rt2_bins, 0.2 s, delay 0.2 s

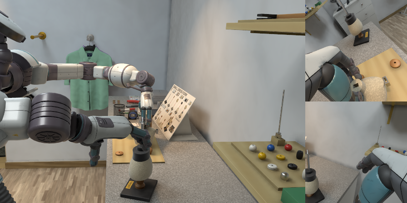R 680 -446 324, 9 52 -85, 88 35 31, 119, tips 21 -14 152, 30 130 154, 6 130 155. L 688 306 149, 0 0 -100, -30 95 0, 27, tips 21 -32 153, 34 -80 155, 9 -80 154. Base. Camera 803 -1164 660, -5 97 -25, 100 7 5

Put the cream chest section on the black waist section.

0 128 128 128 128 128 128 0 128 128 128 128 128 128 128 128 128 129 99 153 128 129 149 228 128 128 128 128 128 128 128 128 128 128 128 128
